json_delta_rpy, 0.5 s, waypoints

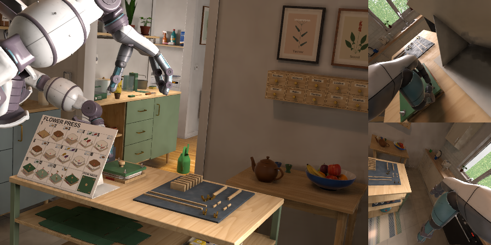R 392 -514 533, 1 -1 -100, 100 0 1, 119, tips 21 -14 152, 30 130 154, 6 130 155. L 464 354 72, 0 0 -100, -52 86 0, 1, tips 24 -41 133, 28 -70 135, 9 -55 81. Base. Camera 69 -1783 687, 34 92 -18, 94 -33 8

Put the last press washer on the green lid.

{"right": {"position": {"x": 0.8, "y": -0.1, "z": -0.5}, "thumb": {"thumb_x": -0.1, "thumb_y": 0.1, "thumb_z": 0.0}, "index": {"index_x": 0.0, "index_y": -0.1, "index_z": 0.0}, "middle": {"middle_x": -0.1, "middle_y": -0.1, "middle_z": 0.0}}, "left": {"position": {"x": 0.6, "y": -1.1, "z": -4.6}, "rotation": {"roll": 0.0, "pitch": 0.1, "yaw": 0.0}, "grip": 0.00, "thumb": {"thumb_x": -0.2, "thumb_y": -1.6, "thumb_z": -0.3}, "index": {"index_x": -0.1, "index_y": 1.4, "index_z": -1.3}, "middle": {"middle_x": 0.0, "middle_y": 0.0, "middle_z": -0.1}}, "base": {"forward": -0.1, "left": 0.1, "turn_left": 0.0}}
